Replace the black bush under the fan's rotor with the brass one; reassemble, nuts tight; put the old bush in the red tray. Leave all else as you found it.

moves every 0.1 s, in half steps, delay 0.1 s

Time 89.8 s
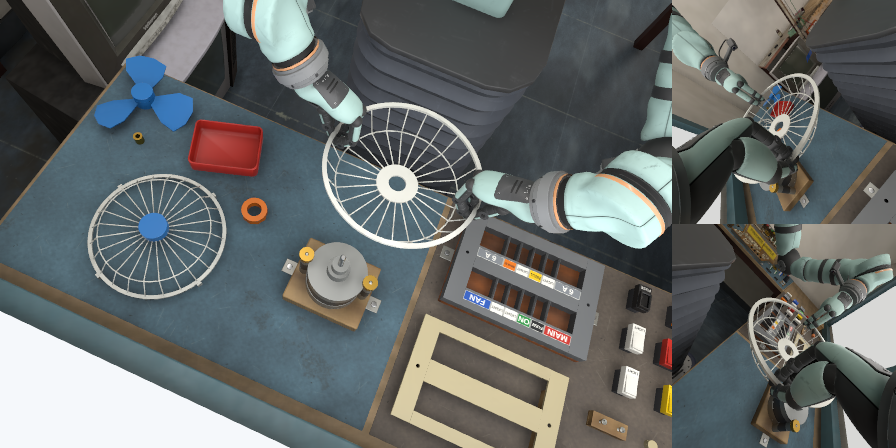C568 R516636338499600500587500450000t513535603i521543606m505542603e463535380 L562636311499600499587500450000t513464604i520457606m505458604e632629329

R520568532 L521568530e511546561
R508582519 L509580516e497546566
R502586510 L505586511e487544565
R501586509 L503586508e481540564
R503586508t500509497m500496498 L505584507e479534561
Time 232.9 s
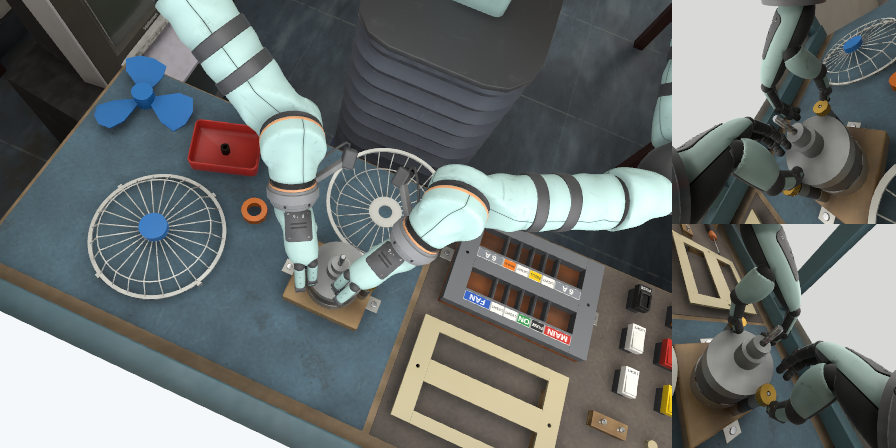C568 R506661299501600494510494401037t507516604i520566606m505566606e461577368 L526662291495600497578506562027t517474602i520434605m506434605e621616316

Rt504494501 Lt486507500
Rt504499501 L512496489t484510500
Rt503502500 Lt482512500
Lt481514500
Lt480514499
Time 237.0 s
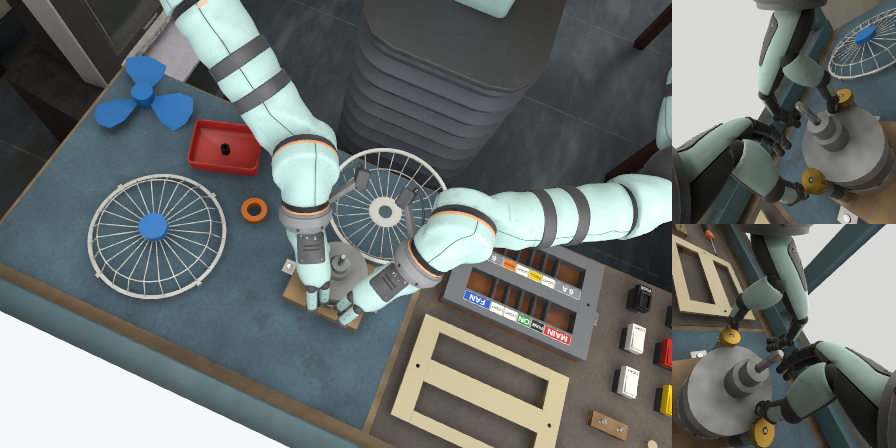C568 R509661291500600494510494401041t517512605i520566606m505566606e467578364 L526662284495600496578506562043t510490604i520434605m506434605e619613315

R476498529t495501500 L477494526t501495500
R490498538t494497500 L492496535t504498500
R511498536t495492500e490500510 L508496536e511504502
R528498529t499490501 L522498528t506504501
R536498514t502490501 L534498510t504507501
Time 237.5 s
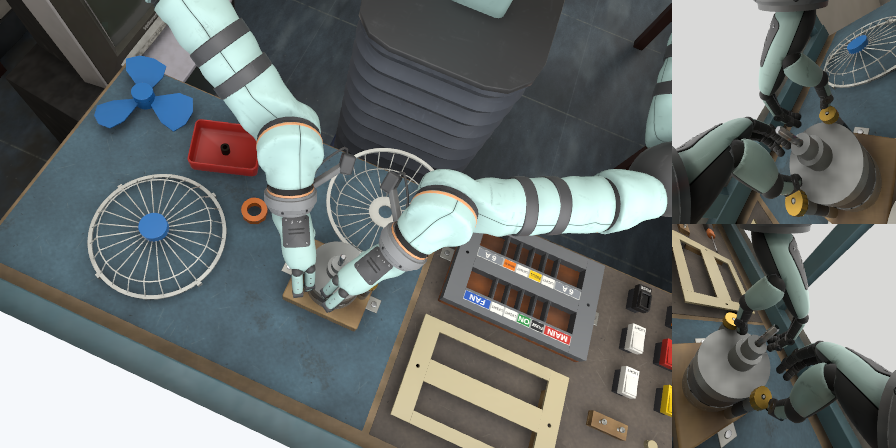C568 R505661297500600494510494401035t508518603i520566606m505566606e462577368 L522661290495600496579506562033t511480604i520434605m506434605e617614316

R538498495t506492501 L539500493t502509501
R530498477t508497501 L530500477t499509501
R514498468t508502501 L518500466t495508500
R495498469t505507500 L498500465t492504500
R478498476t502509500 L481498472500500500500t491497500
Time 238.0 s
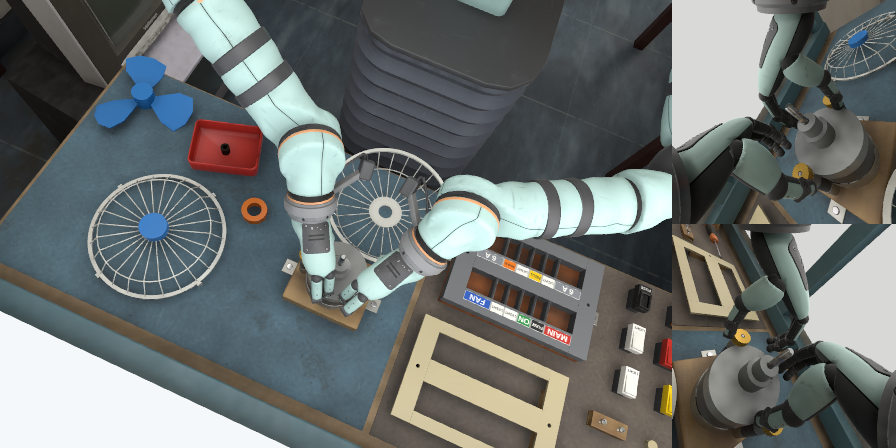C568 R511662294501600494510494401050t515504605i520566606m505566606e466578365 L528662287495600496578506562048t518495605i520434605m506434605e622614315

R468498493t499509500 L469498490t493492500
R465498512t496507500 L467496508t497490500
R473498528t493503500 L475496527t501490500
R490498538t493499500 L489496537t505492500
R509498538t494493500 L506496537t508496500
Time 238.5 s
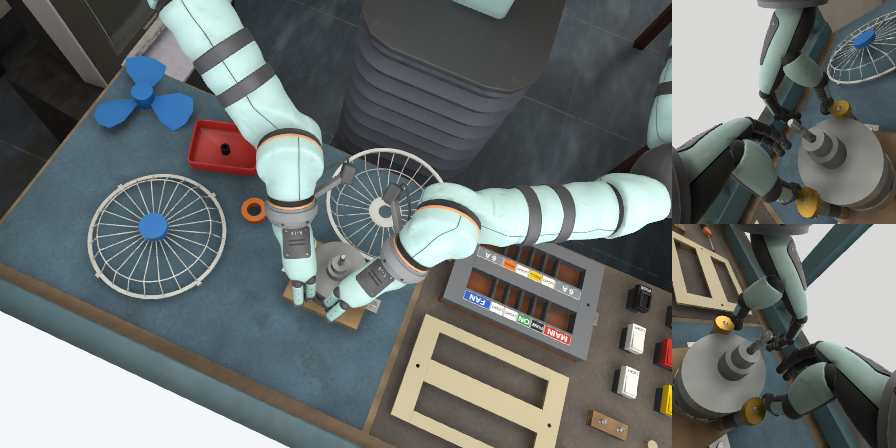C568 R505661293500600494510494401031t516523604i520566606m505566606e463577367 L522662286495600496579506562037t505484604i520434605m506434605e616613315

R523500533t496488501e498504501 L523498530t508502501
R522500524t500483502 L534498513t506506501
Rt505479503 L538498498t503510501
Rt508476503 L528498495t499514502
Rt511477502 Lt494517502
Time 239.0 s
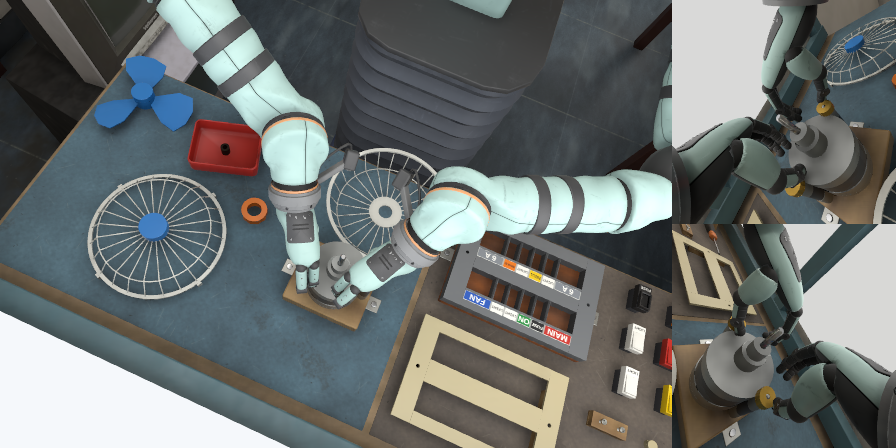C568 R506661298500600494510494401034t504519603i520566606m505566606e461577368 L526661290495600496578506562029t521476603i520434605m506434605e621615316

R510498503t510488500 Lt491516501
Rt502503500 Lt490511500
Rt499509500 Lt494502500
Lt499496500
R498498504 Lt501494500
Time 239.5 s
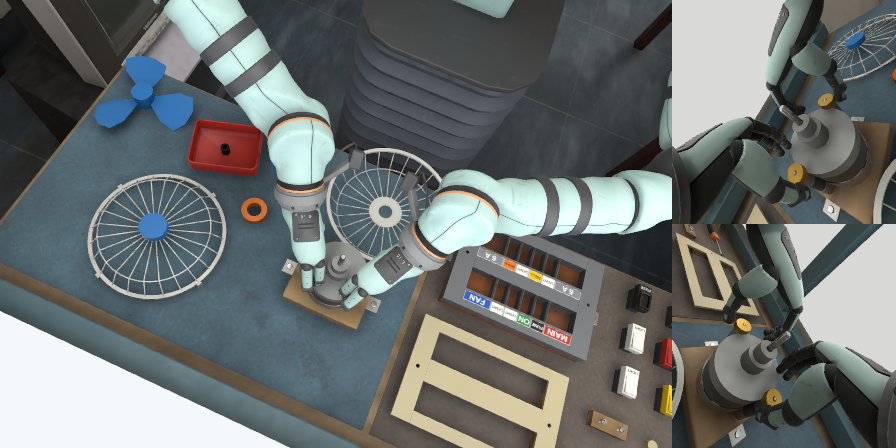C568 R508662298500600494510494401044t514509604i520566606m505566606e462578368 L528662289495600496578506562046t511493604i520434605m506434605e622615316

R496498505t499504500 L500498503
Lt501495500
Rt498503500
Rt498503500 Lt502495500
Lt502494500
R500496503502500499500t499501500i500497500m500496500
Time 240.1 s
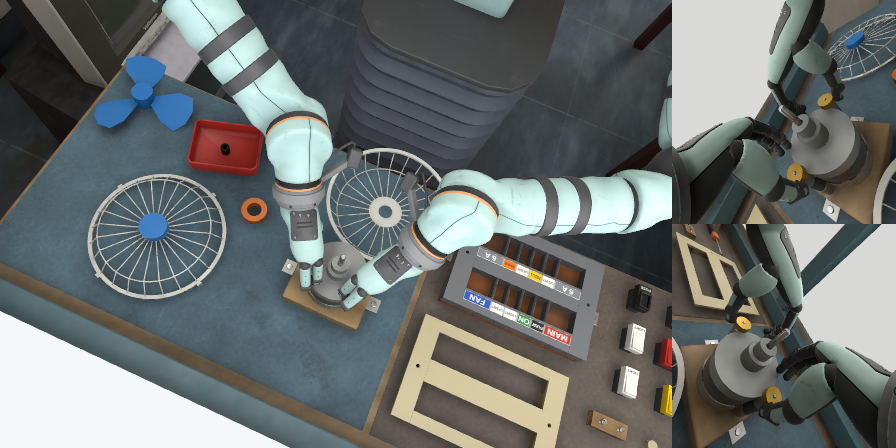C568 R507662299500600494510494401042t513512605i520566606m505566606e461578369 L528662290495600496578506562043t512490604i520434605m506434605e622615316

R498498511507500500500t500503500i500498500m500498500 Lt502493500
R497500519511494502500t500509499i499496499m500496499
R498500518508470501500t501516498i499493499m500493498 Lt502492499
R501500509504442499500t501521495i499489498m500489497 L500496503t502497500i500503501m500502501
R502500503502420499500t499500500i500499500m500499500 L506498508504500495500t501499500i500505500m500504500
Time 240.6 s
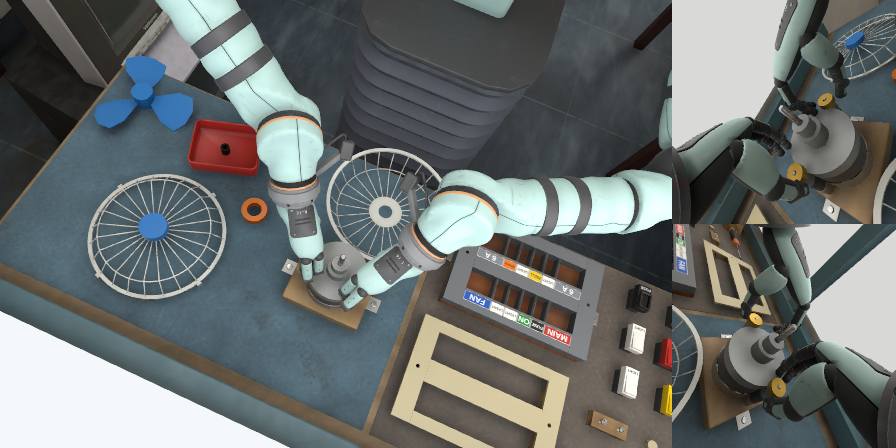C568 R507662302500600500525500403025t513522604i519560605m505560604e462574368 L528662290495600496578506562042t512489605i520434605m506434605e622615316

R500498500497408500500t499491501i501504501m500504501e608410432 L514500512508496490500t501498500i500501500m499500500
R498494494496402501500t499489502i501508502e602454441 L514500510505472494500t501491499i499503499m500503499
R502494499501398502500i501507501m500504501e564512463 L508498504502444499500t501483497i499506499m500506498
R502498506504398502500t500498500i501503500m500501500e529548482 L502498503500426500500t500499500i500501500m500501500
R504498509501400502500t500504500i501500500m500498500e515570490 L500496503500416500500t500501501m500500501
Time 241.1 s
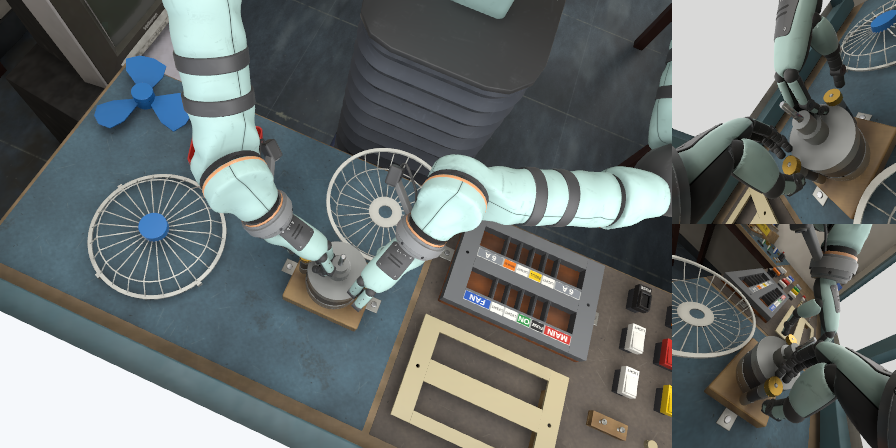C568 R507662300501600499591499459032t512516605i519560605m505560605e479562356 L531662291500600500558500581026t513479603i520441605m506440604e620617317

R506500513501408502500t500507500i500495500m502497501e521580488 L499494506500416500500t500497500i500501500m500501500
R510502515502422503500t500506500i500495500m503498501e532578487 L502494506499426498500t501486497i499507499m500507499
R511502509501454504500t500505500i500501500m501502501e529554489 L505494504497454500500t501480494i499510498m500510497
R505498504500484503500t500505500i500502500e512526496 Lt499503501i500501501m500502501
Rm500501500 Li501501501m500502501
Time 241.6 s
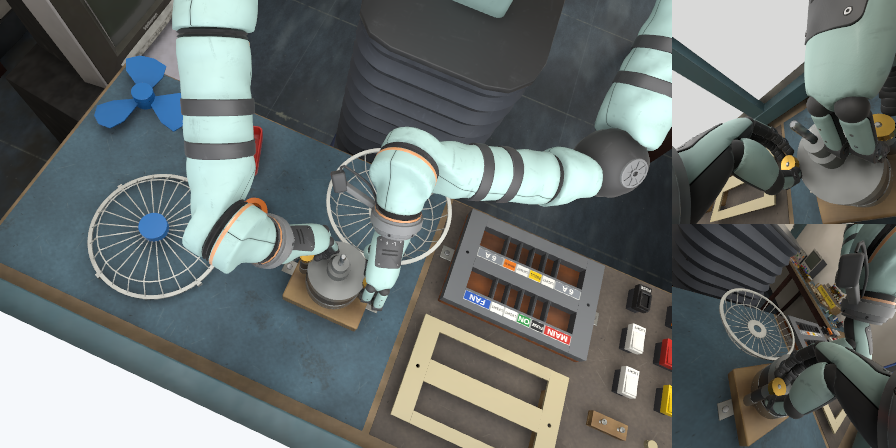C568 R507662302500600500597500522023t513523605i520559605m505556605e484578354 L530662292499600500502500600015t514473603i519446604m505445603e606625326

R500500500501504502500t500504500i500501500 L500498497499504498500t499500501i500498501m500499501
R501500502500528500500t500501500i500499500m500499500e474492508 L502498499500528500500t500488497i500505498m500505498
R502498503500556500500t500507498i499496499m500496499 L501498502500556500500t502479493i499509497m499508497
R502498503500582500500t501514495i499492498m500493497 L501498502500582500500t502480493
R502496499500600500500t502519493i499490498m499490497 L502496499500600500500t500482494m500507498
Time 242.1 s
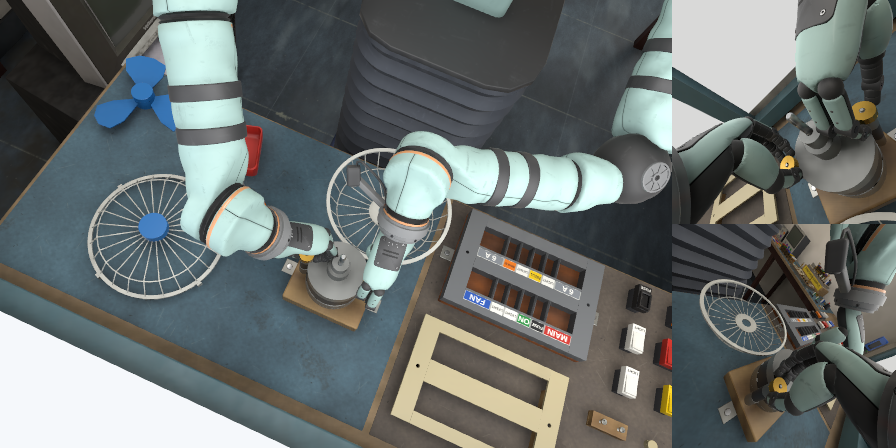C568 R507662302500600500600500494018t512527604i520558605m507556605e479575356 L530662292500600500531500595013t515473604i520449604m505446604e610623323

R503498493502608499500t504517494m497490496 L503496498503608500500t499484495m500509497
R504498488503612500500t504514495m496488495 L504498495503610500500t498485495m500511496
R502500489503612500500t502516494i499495499m497486495 L504498492503610500500t496487495i499504499
R501498494501612502500t500519493m499490497 L505496494501608502500t497485494i499505499m500508497
R499498498501612502500t500520493m500493498 L504496492500606503500
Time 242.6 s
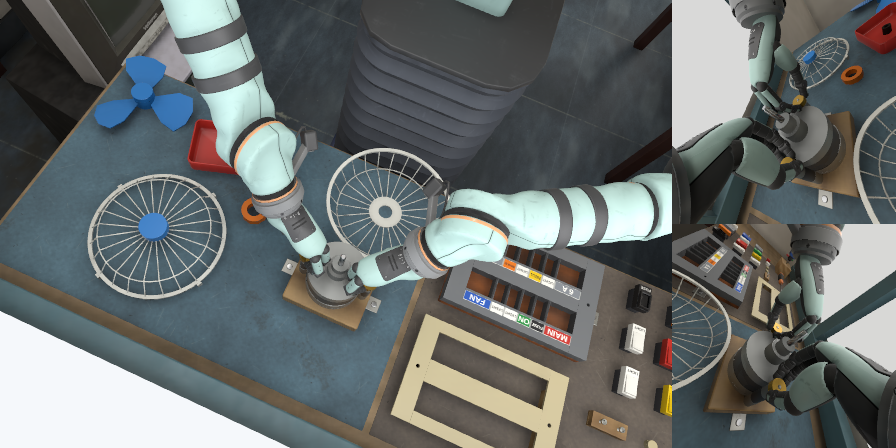C568 R507662302501600500549499413014t514527604i520552604m505554605e470563362 L530663293502600500597498525007t521469603i519451603m504448604e623609313

R498498497500610503500t501520492e529502482 L501496492501608502500
R497500495500610503500t504521491 L500496493501610502500
R496500498501608502500t505520492e530532479 L498496494502608503500
R499498498501596502500 L497496500501596502500
R500498500501578502500t510520493i499495498m499495498 L497496502497582500500t487497500i498511497m502505497
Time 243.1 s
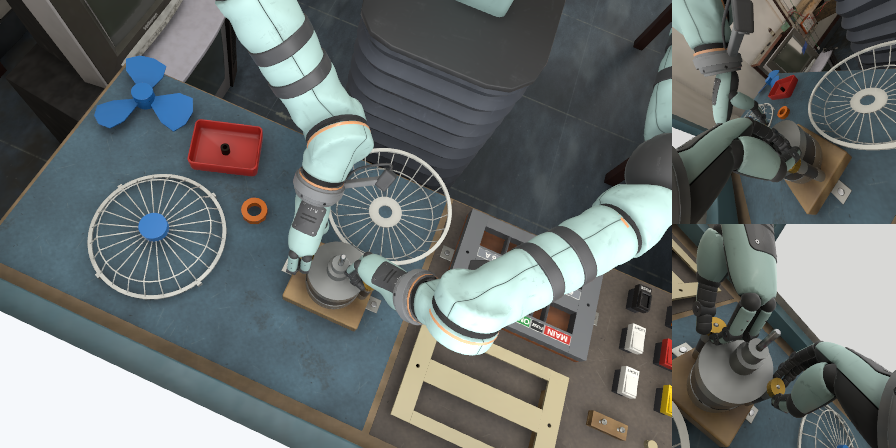C568 R507662302501600500453501412012t505529603i520552604m506553605e478564357 L531663291499600502575502434000t529456597i520447605m503454604e608606312

R501496502498546501500 L499494506494552499500
R503496500498518501500t513518494i499494498m500498500
Rt512518493i498493497 L502496503498506497500t486497500i499512496m501505497
Rt512518493i498492497
Rt513517493 L504496502498502501500
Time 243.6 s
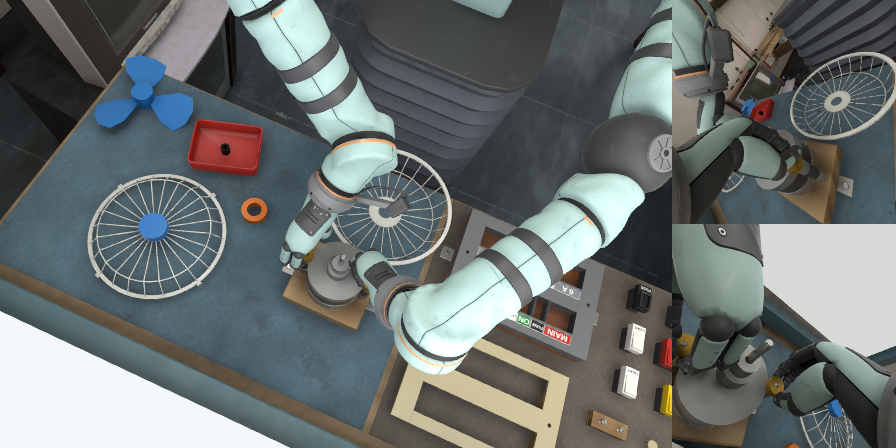C568 R507662302500600500430500429008t506531603i520553604m505551605e484566354 L530662292500600501552501415000t530456598i519448605m504455604e593602315

hold
Rm500499499
Rt511514495i499493498 Lt487496500
Rt504505499i500497499m500499500 Lt486501502i499507498m500500498
Rt500499500i500501500m500500501 Lt485514506i500498500m501491501
Rt500499500m500501500 Lt483525506i500491500m501484501
Rt501499500i500502500m500502500 Lt482527506i500490500m501483501
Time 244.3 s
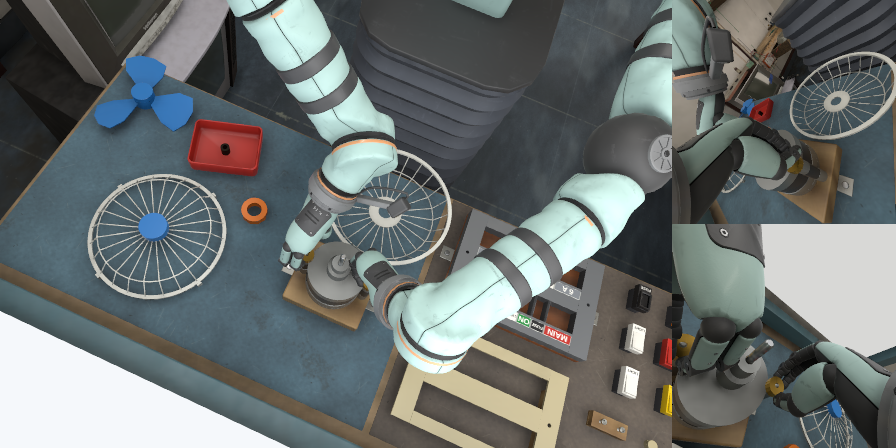C568 R507662302500600500430500429010t505529603i520554604m506551605e484566354 L530662292500600500551500414000t530457598i520448605m504454604e594602315

Rt502499500i500503500m500503500 L502498496t482531505
Rt502494500i500505500m500506499 Lt481533504m500496500
R499500496t506488501i500510500m500510499 Lt480534503
Rt508487502i500508501m500509500 Lt489513500
Rt508490502i500504501m500504501 Lt501496501
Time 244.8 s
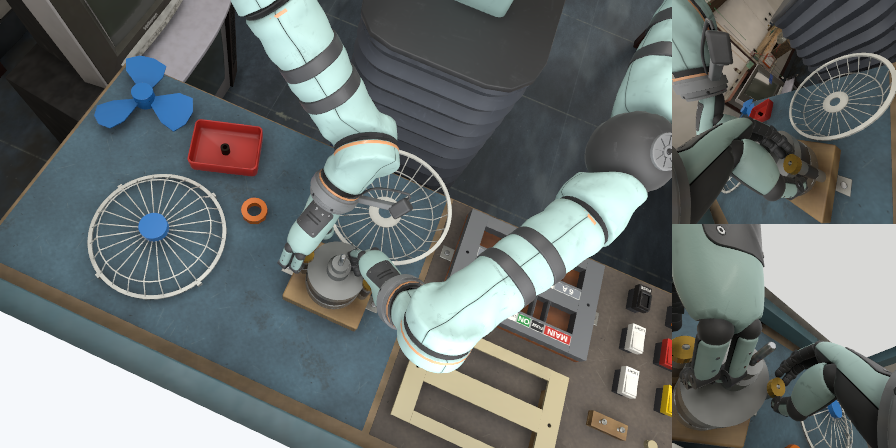C568 R507662301500600500430500429023t506524603i520560604m506558605e484566354 L531662291500600500551500414039t510490604i520438605m506438605e593602315

Rt503497501i500499501 Lt505489501
Rt501501500i500496500
Lt503494500m499499501
hold
Lm499498501
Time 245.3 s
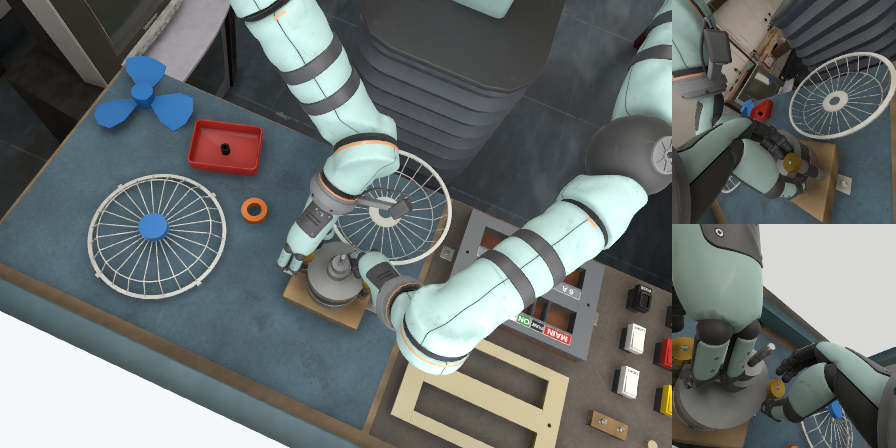C568 R507662302500600500430500429033t513516604i520562605m506562605e484566354 L531662291500600500551500414033t512484605i520438605m506440605e594602315

hold
R500498503500496500500 L500498503500496500500m499498500
R500498503500472500500 L500498503500472500500
R500498503500444500500e464494518 L498496504500442500500m499498500
R498498501500418500500 L497498502500416500500
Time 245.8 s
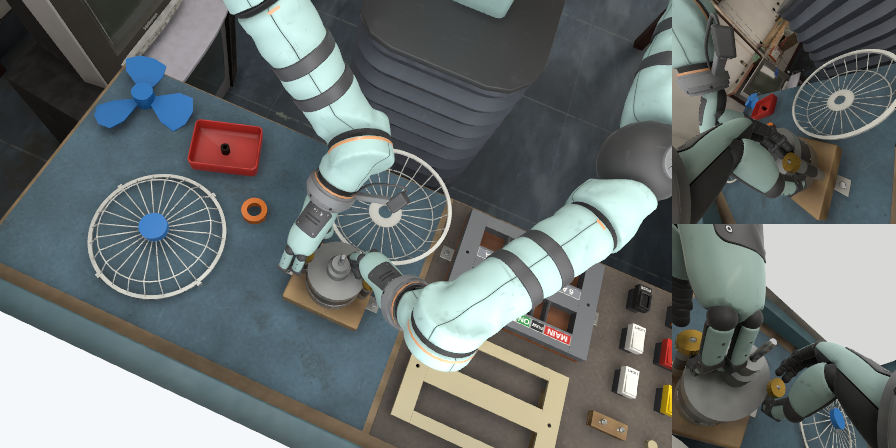C568 R507662302500600500441500419033t513517604i520561605m506562605e482566355 L531662291500600500562500422031t512483605i520438605m507440605e598603314

R497498500499402498500e444492532 L494498502500398500500m498496501
R494500502500394497500 L490500500502390499500m496495501
R491500501502392499500 L486502498502388499500
R492500499500394497500 L490502500500390497500m498499499
R498498501499396498500 L499498506500394500500
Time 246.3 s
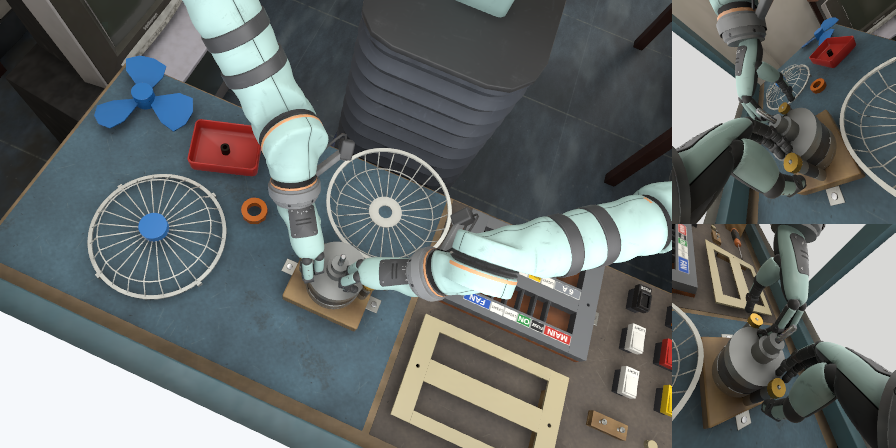C568 R507662301500600500530500405032t513517604i520561605m506562605e471563362 L530662291501600500600499505032t513483605i520439605m504438605e621605311

R503496505500394500500i500501500 L505498507501394502500
R505496504500392500500 L503498505500392503500m501500500
R503496500500392500500e531546478 L501498502498390501500m501501500
R501498502500394500500t500501500i501500501m500498500e534568476 L500496500497392500500t500498500i500501500
R506500508503404500500t500505500i501496500m502496500 L501496502497404500500t500495500i500504500m500504500
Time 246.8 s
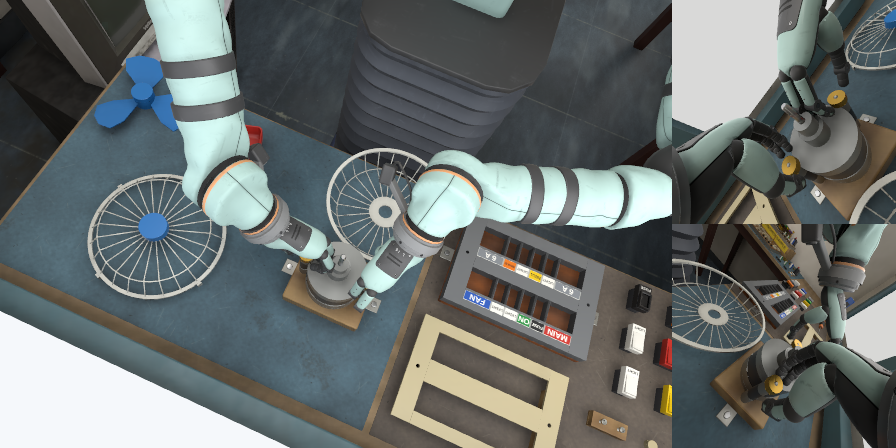C568 R506662301501600499597499474030t513517604i520562605m504557605e475567358 L530662291500600501549499587032t513483605i520439605m505437605e619613315

R511502509502420503500m502496500e554568477 L503494505497420500500t500495500m500504500
R512500506501450504500t500505500i500500499m501500500e540550484 L506496505497450500500t500495500i500504500m500504500
Rt500504500i500502500 L504496502499480498500t500496500i500504500m500504500
R501498502t500504500 Lt500496500i500504500m500504500
Rt499504500 L498498501500502500500t500501500i500505500m500504500
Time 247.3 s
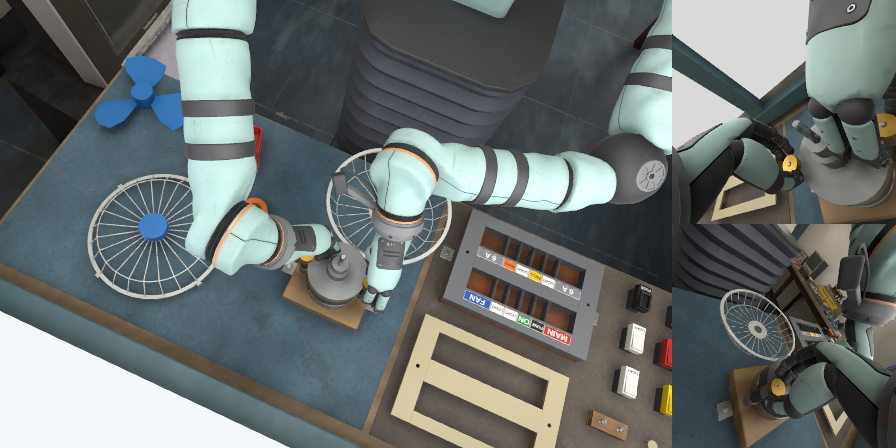C568 R507662302500600501597500522023t513523604i520560605m505556605e483579355 L531662291500600500502500600021t513477605i520444605m505443605e606620322

R500498503500524500500t499504500 L498498501498524501500i500505500m500504500
R501496502500554500500t500504500 L501498502500554500500i500505500m500504500
R501496502500580500500t500501500 L504496502500580500500i500505500m500504500
R503496500500598500500t501504499i499497500m499498500 L504496502500598500500i500505500m500505500
R505498497500608500500t502511496i499494499m498494498 L503498500501606502500t500493499i499503499m500502499
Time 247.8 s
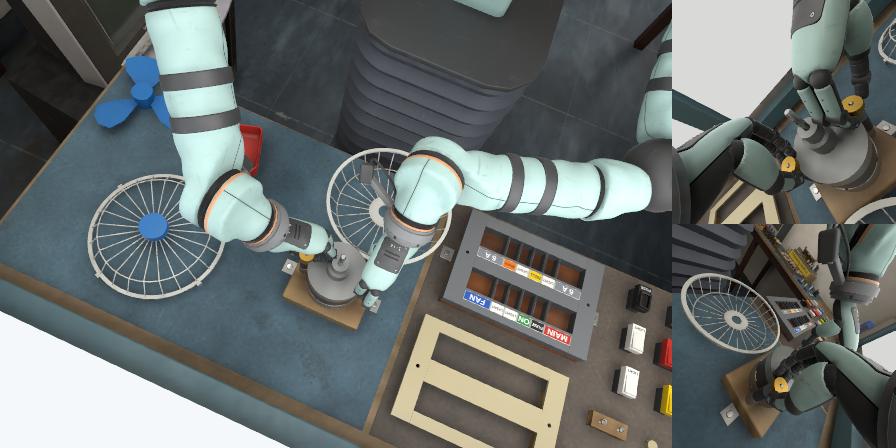C568 R506662303500600500598500478020t512527605i520561605m508558606e475573358 L530662292501600499546500589017t513478605i520450606m505447606e614616317

R506500491503612500500t502518493i499490498m496489495 L502500499503608500500t501486496i499506497m500506496
R503500493503610500500t502517493i499492498 L505500497503608500500t502479493i498508496m500510495
R504498499501606502500t502520493m499494498 L506498498503606500500m500508496
R504498502501604502500t504520492m500497499e537478479 L505498497501604502500t497481494i498509497m500507498
R504496499498606501500 L504496495501604502500t494483494
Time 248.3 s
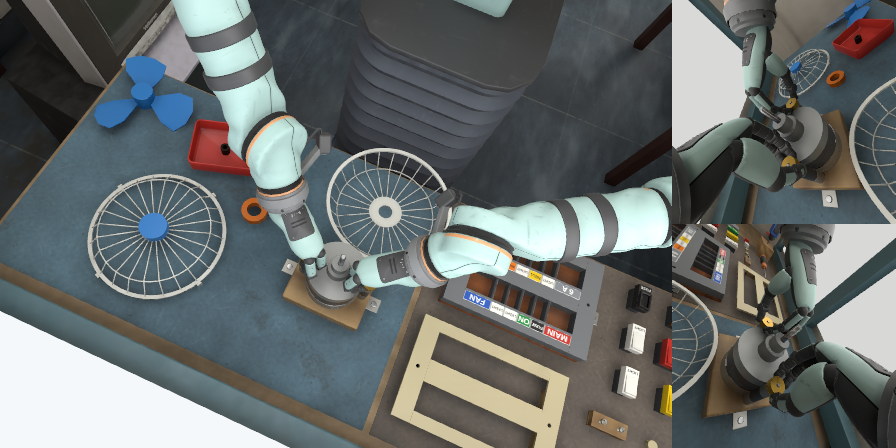C568 R507662302501600500533500406012t508528603i520555604m505551604e472561361 L530662292502600500600498509010t520473604i520451605m505450604e623603310

R504498499500608500500t508519493i499494499e531514481 L500496497501608502500t490485494i498511496
R506498498501608502500t510517494i499494498m500498500e528534481 L502496496502610503500t493485495i499509497m500507497
R506498498501598502500t508516494i499493498m500495498 L500496500502600503500
R509496499501580502500t509515495m500495499 L500498503498586501500
R512494499500552500500i500495499 L500498507496558498500
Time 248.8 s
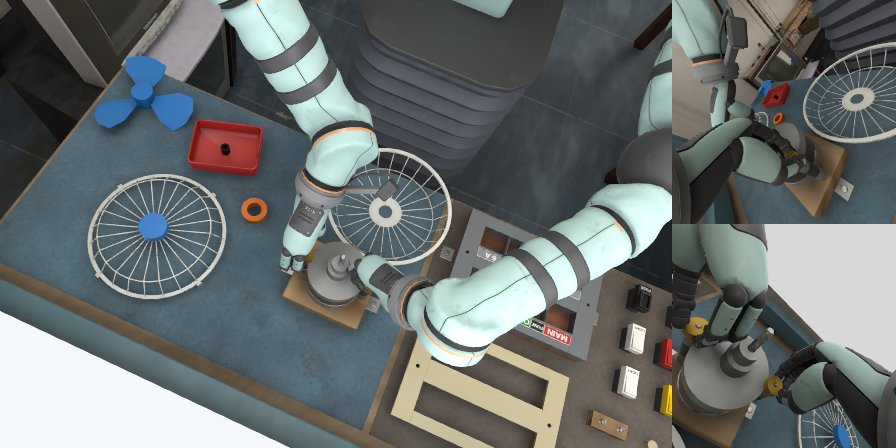C568 R506663302501600500442500419000t505537600i519552604m505548603e480564356 L530662291499600502566502425005t528467602i521446607m505453605e604603312

R510496500500522500500m500496498 L502498506496526498500
Rt509508498i499495499m500494498
L504496502
Ri499495499
Rt509509497i499494498m499493497 Lt493490496i498511496m500502498
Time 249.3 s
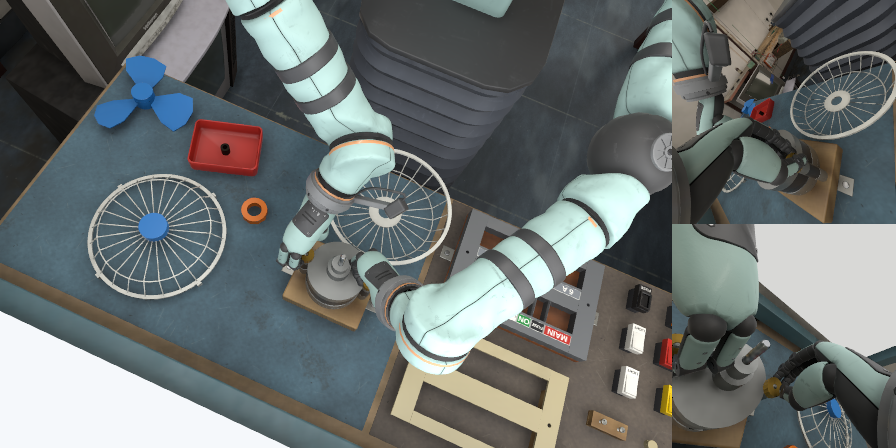C568 R506662302500600500429500429000t505541600i519551604m506549604e484565354 L530662291500600501552501414004t528467602i521448606m505454604e594601315

Rt509504499i500496499m499496498 Lt495496499i499505499m500501499
Rt508491502i500503500m500504500 Lt500501500i500499500m500499500
Rt506479504i501509501m500511501 Lm500499500
Rt506476504i500511501m500512501 Lt499502500i500498500m500498500
Rt507473505 Lt498503501i500498500m500497500
Rt509470504 Lt498504501i500496500m500496500
Rt512468504i500501500 L505496504500500500500t490514502i500491499m500486501
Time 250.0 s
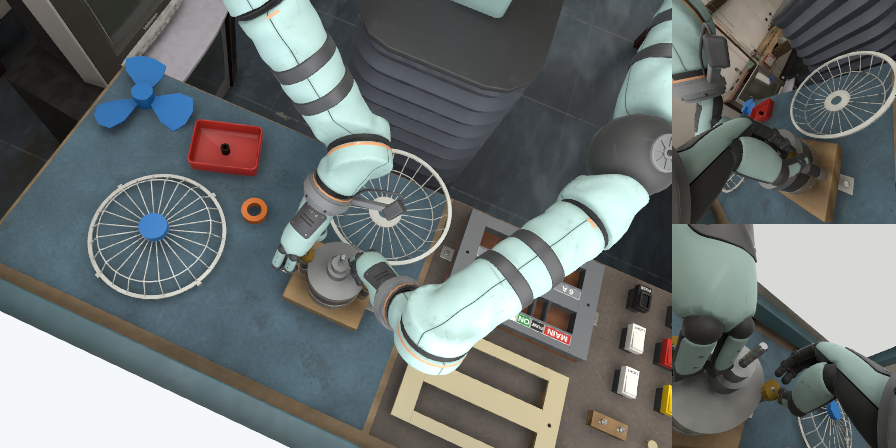C568 R505662301500600500429500429012t506536600i520561605m505560605e484565354 L530662291500600500551500414008t530469602i521445606m505452604e594601314

Rt514466504 Lt489517502i499490499m500484501
Rt515464503 L505496507t484515502i498491499m500484501
Rt516463503 Lt490505501i499498500m500485501
Rt516461502 Lt494499500i500502500m500487501
Rt520460500 Lt498497500m500488501
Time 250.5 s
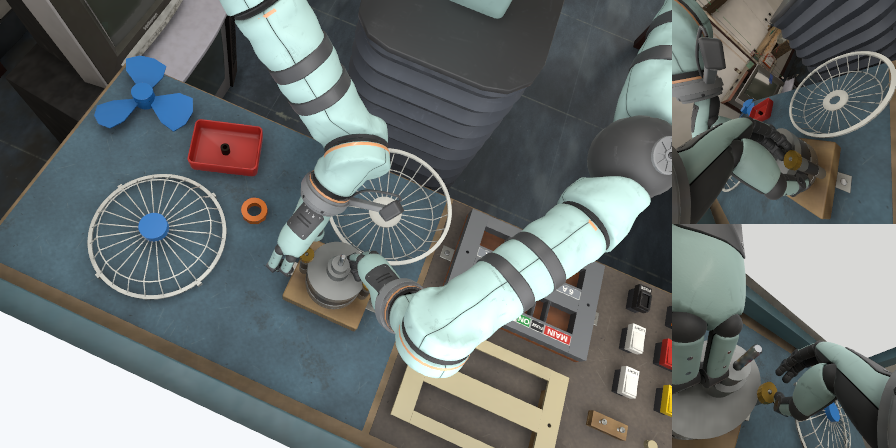C568 R504662301499600500430499429020t507529601i520562605m505562605e483565354 L530662290500600500551500414035t515486605i520435605m506441604e594601314

Rt520458499 Li500502500m499489501
Rt519457498
R526500509 L501492509
R526494509t517459497 L501486509m498491502
R528488509t516460497 L501478509
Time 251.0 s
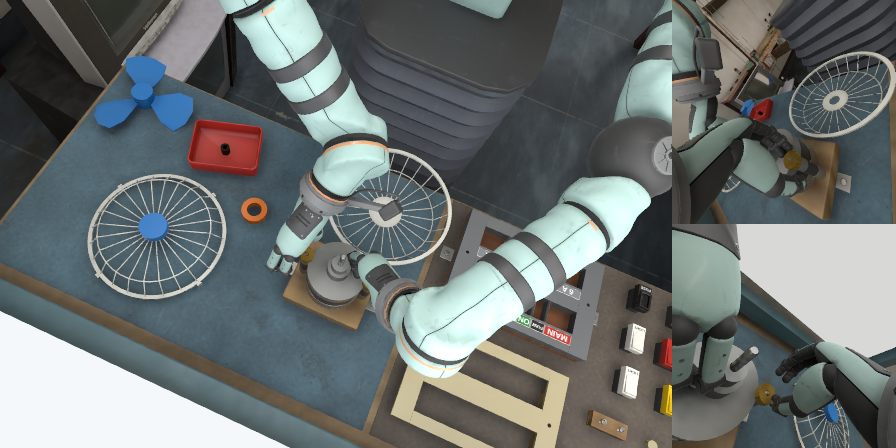C568 R503661301499600500430499429023t508526604i520562605m505562605e483564354 L530662291500600500551500414033t513483605i520438605m507437604e595601314

R528478509t515461497 L501472509m497492502
R508474504t498507500 L502474506m497495501
R498482501t492523502 L498480504m500505500
R496490498500480500500t492525502 L496486501500478500500m501508499
R496494498500450500500t495516500 L497492500500448500500m501508499
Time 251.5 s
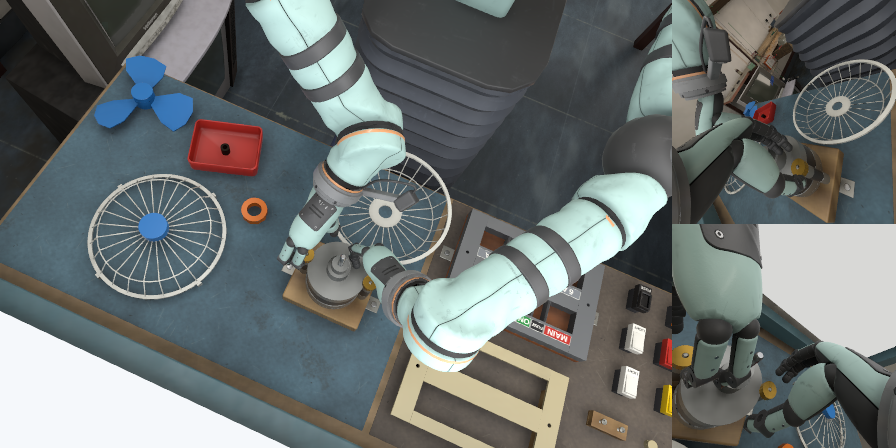C568 R508657302500600500430500429049t518501604i520562605m505562605e484561355 L531657292500600500551500414037t513483605i520438605m504430606e596599313

R500496503500428500500e449498525 L502496503500424500500m501505499e587510481
R502496503500416500500 L502498503500406500500
R500498503499416498500 L501498502500398500500m499499500
R497498502499422498500t500499500i500502500m500502500e466494524 L498500501500398500500m499498500
R496498505496448498500t500497500i500504500m500504500 L498498504501398502500
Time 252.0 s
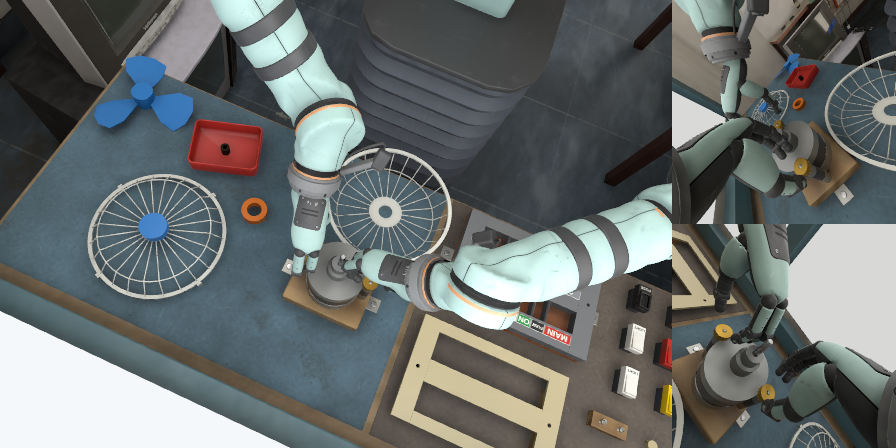C568 R507656301500600500487500401033t513516605i520562605m505562605e471560361 L531657291501600500595499470032t513483605i520438605m506439605e618600308

R499496506489480498500 L500496507501400502500
R502494503489496498500 L502496506501408502500
R501494502 L501496502500418503500t499501500i500499500m500499500
L500494500495446506500t499504500i500496500m500496500
L502494499492478510500
